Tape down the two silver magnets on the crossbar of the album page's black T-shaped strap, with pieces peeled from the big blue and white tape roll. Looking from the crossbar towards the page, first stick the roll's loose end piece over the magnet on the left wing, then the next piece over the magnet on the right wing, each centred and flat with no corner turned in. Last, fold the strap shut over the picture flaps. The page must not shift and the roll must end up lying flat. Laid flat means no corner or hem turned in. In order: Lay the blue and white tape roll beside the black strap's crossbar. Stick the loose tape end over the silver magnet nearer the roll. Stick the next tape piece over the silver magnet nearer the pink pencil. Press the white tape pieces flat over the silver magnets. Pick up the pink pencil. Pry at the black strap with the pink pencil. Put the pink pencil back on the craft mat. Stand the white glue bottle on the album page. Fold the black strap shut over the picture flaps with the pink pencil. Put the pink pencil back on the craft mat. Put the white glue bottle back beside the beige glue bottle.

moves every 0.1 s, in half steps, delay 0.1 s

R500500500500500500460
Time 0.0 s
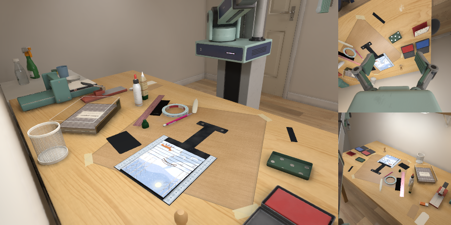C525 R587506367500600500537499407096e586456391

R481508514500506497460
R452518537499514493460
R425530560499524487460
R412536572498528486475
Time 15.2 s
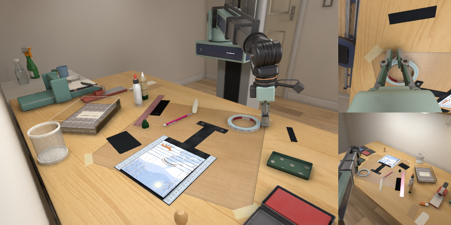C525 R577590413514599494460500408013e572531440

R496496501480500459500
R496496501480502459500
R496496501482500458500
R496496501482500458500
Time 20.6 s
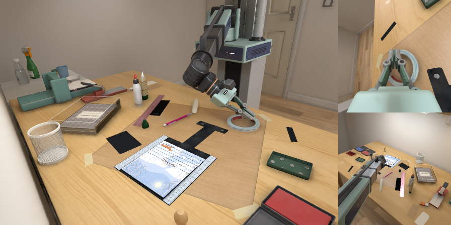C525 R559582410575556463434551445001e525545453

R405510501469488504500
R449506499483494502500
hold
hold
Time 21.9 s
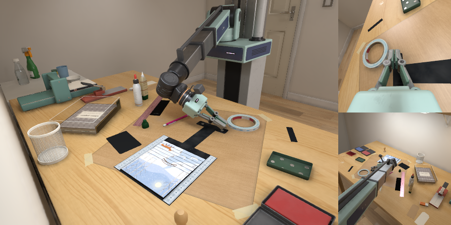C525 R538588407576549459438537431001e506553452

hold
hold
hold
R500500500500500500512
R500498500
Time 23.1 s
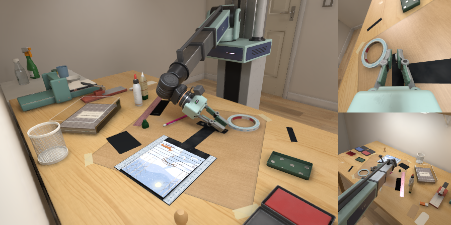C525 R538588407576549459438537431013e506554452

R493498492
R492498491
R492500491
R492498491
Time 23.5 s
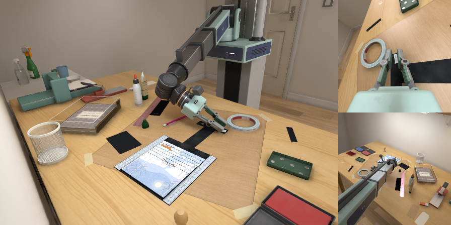C525 R537588406576549459438537431013e505554451

R492488491
R492478491
R495478494
hold
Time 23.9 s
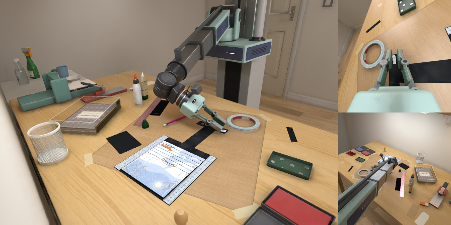C525 R536586404576549459438537431013e504552449

hold
hold
hold
R503500500490480522503
R505500503480460547503
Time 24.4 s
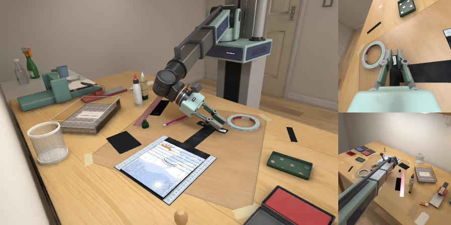C525 R536585404576549459438537431013e504551449

R507500505473442563503
R507502505471434568500
R507502505473430566500
R507502505474428565500
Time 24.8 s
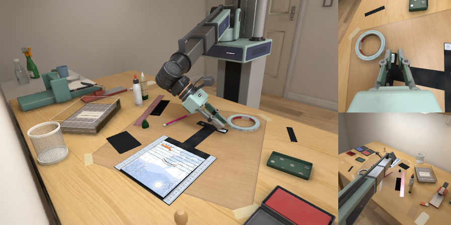C525 R537585405569567471453511413016e508543443

R507502505477426562500
R505502506479424561500
R504504505483420560500
R505504506485420559500
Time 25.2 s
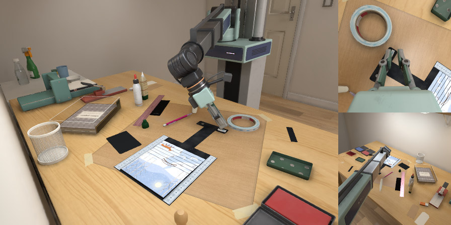C525 R538585406550586485493487401016e519534437

R505504503489418557500
R505504503492418555500
R505504503496416554500
R504504505499420551500
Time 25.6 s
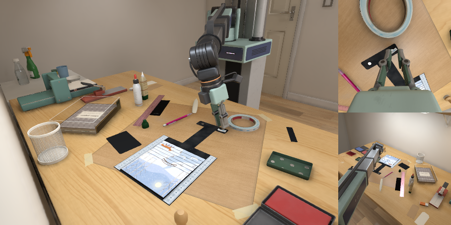C525 R539586406523597496544486411016e533528432

R503502503500442537500
hold
hold
hold
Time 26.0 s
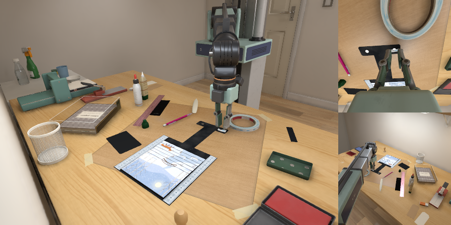C525 R539587407501600500574499433016e544527431

R502500499
hold
hold
R500512500
R500520500
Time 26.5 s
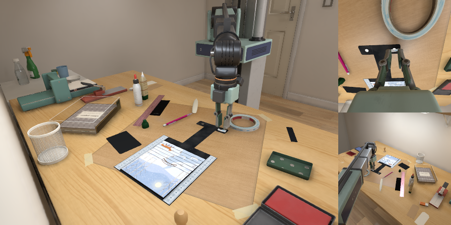C525 R539587407500600500575500434016e544527431

R499520498
R499512498
hold
hold
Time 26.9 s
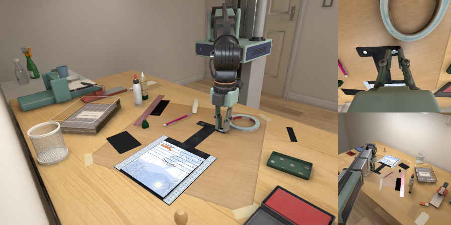C525 R539589407500600500575500434016e544530431

hold
R500502500500500500497
R500502500500500500496
R500502500500500500508
R500502500
R500504500
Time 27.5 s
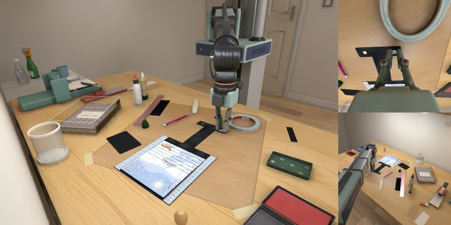C525 R539590407500600500575500434012e544530431

hold
R500504500
hold
R500504500
hold
R500500500
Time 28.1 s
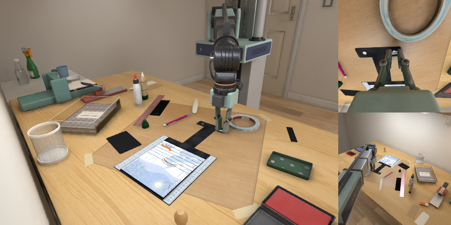C525 R539590407500600500575500434014e544531431

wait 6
R500502500
hold
hold
hold
hold
R500494500500500500522
R500484500
R497468497
R496458495
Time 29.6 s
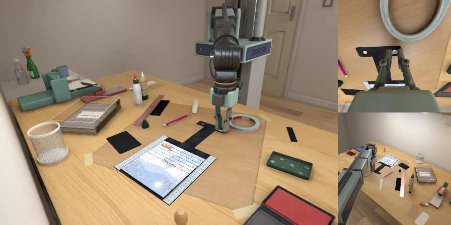C525 R539589407500600500575500434020e544530431

R496466495
hold
hold
hold
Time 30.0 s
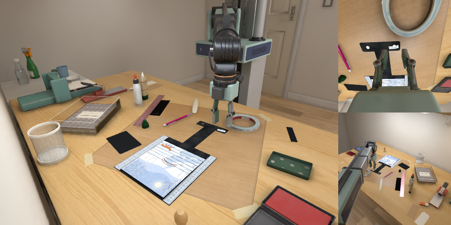C525 R538584406500600500575500434036e544525430

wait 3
R537500515500516500500
R573498529500532500500
R605500541500544500500
R612502546500546500500
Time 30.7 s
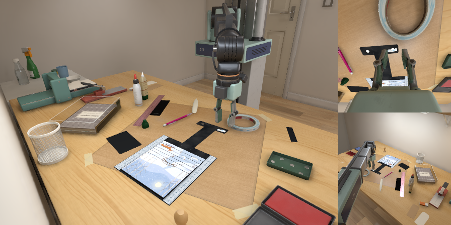C525 R543584408500600500570500428036e548525432

R615508546500548500500
R616510547500548500500
R616516547500548500500
R609518545500546500500
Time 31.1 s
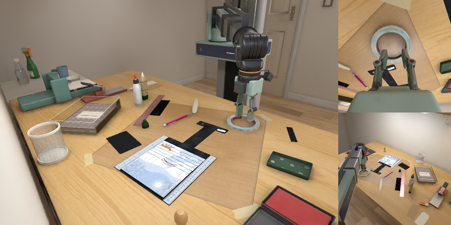C525 R562585415500600500548500412036e565526440

R579514532500534500500
R541508517
hold
hold
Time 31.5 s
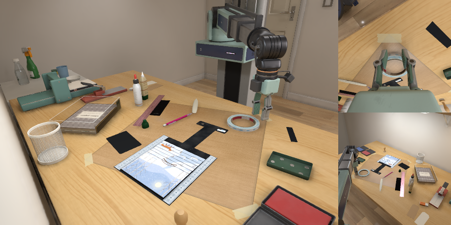C525 R576587421499600500529500404036e577527446

hold
R499504498502504499500
R499506496502506499500
R498510494500506500500
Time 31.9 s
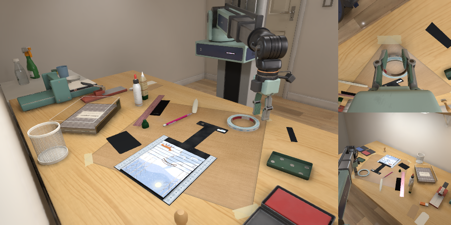C525 R577587421500600500527500404036e577528446

R497514497500504500500
R497516500
R497516500
hold
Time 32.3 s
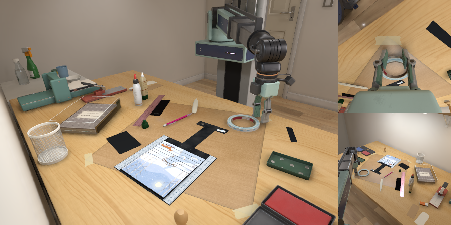C525 R576590421500600500525500403036e577530445

R496504498
R496502498
R496500498
R496500498
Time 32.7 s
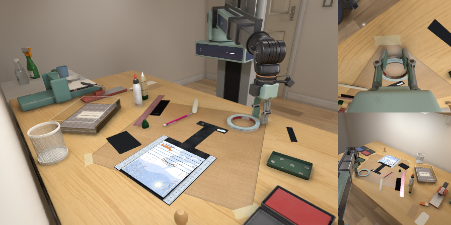C525 R576591421500600500525500403036e576531445

hold
hold
R500500500
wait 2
R500500500500500500491
hold
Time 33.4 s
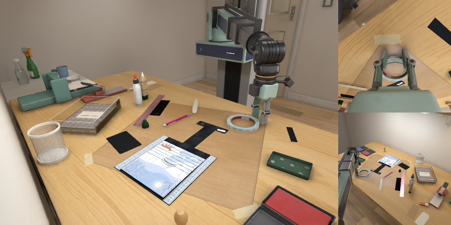C525 R575590420500600500525500403036e576531445

hold
R500500500500500500497
hold
hold
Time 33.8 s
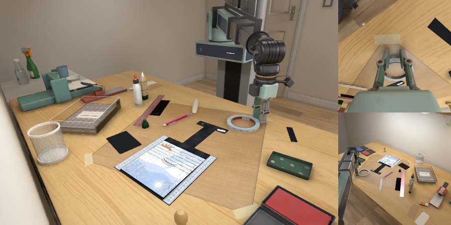C525 R575590420500600500525500403024e576531445

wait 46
R501500502500494500500
R501500502500486500500
R501500502500480500500
R501500502500480500500
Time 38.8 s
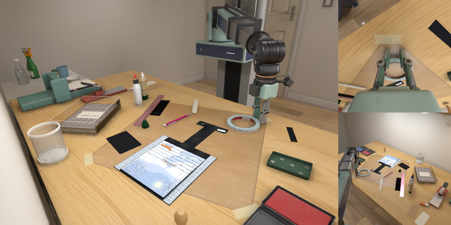C525 R575590421500600500529500404024e576531445

R500500503500486500500
hold
hold
hold
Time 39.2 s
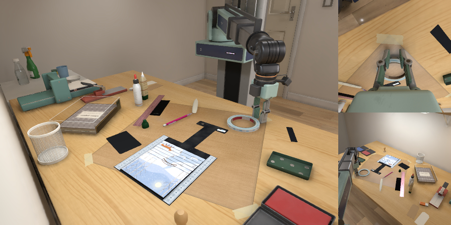C525 R575590421500600500536500407024e576531446

hold
R500500500500494500500
R501500502500490500500
R501500502500490500500
hold
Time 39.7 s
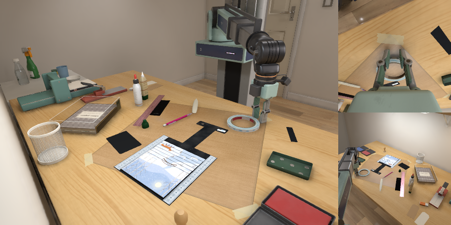C525 R576590421500600500539500408024e576531446

hold
hold
R500500500500498500496
R500500503500496500500
R500500503500494500500
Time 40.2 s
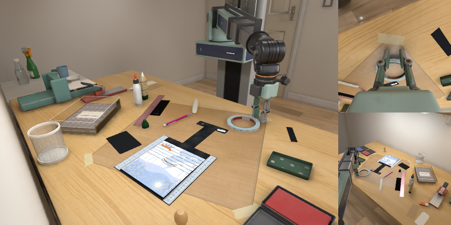C525 R576590421500600500541500409024e576531446

R500500503500494500500
hold
hold
hold
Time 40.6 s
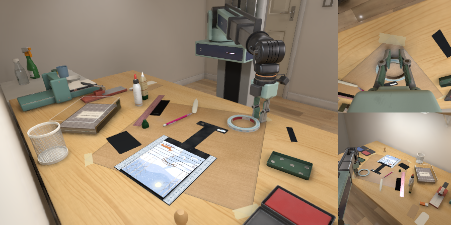C525 R576590422500600500544500410020e576530446

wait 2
R500500500500506500500
R499500498500510500500
R499500498500514500500
R499500498500514500500
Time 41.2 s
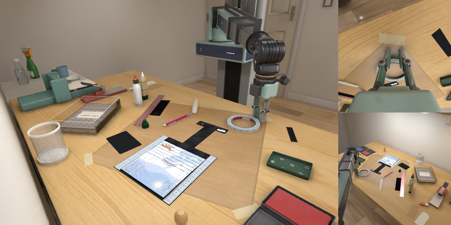C525 R576590422500600500541500409020e576530446

R499500498500512500500
hold
hold
hold
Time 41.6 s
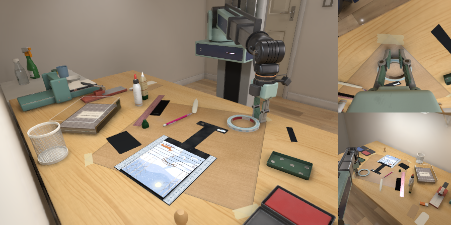C525 R575590421500600500535500406020e576531446

hold
R501500502500488500500
R501500504500478500500
R501500504500474500500
R501500504500478500500
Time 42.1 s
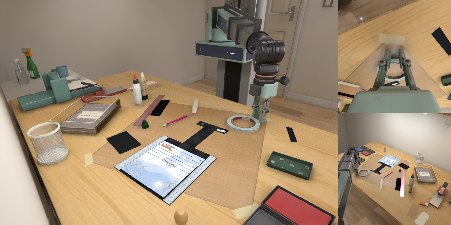C525 R575590422500600500542500409020e576530446

hold
hold
R500500500500498500500
hold
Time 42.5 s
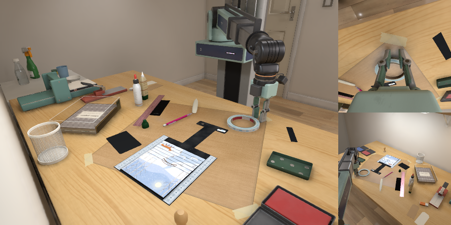C525 R576590422500600500549500413020e576530447

hold
R500500497500500500509
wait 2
R502500499
hold
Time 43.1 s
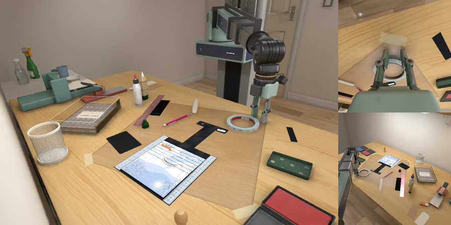C525 R576590422500600500549500413029e576530446

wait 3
R503500500
R504500502500502500500
R504500499500514500500
R503500495500528500500
R504500489500540500500
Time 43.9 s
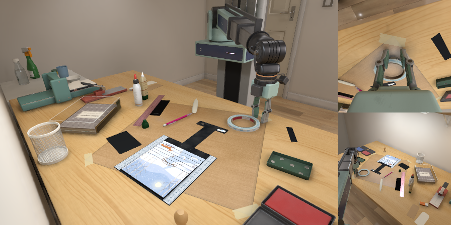C525 R576590422500600500547500412029e577531446

R504500489500544500500
R504500489500546500500
R504500489500544500500
R502502487500544500500
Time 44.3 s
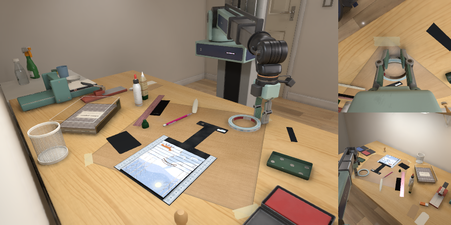C525 R577590420500600500525500403029e577531445

R502502487500542500500
R501502492500532500500
hold
hold
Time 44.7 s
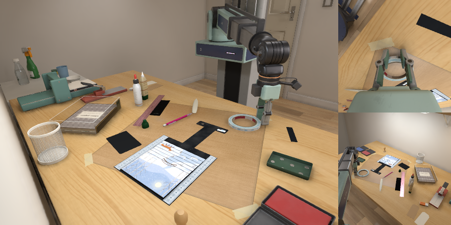C525 R577590418500600500501500400029e577531443

hold
hold
R500500500500500500484
hold
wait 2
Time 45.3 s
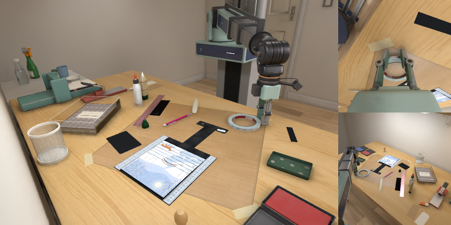C525 R577590418500600500498500400029e577531443

hold
hold
hold
R497500500
R494500500
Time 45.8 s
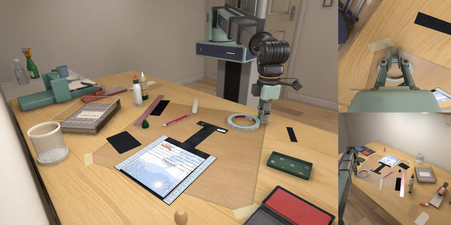C525 R577590418500600500498500400014e577531443

hold
R494500500
hold
hold
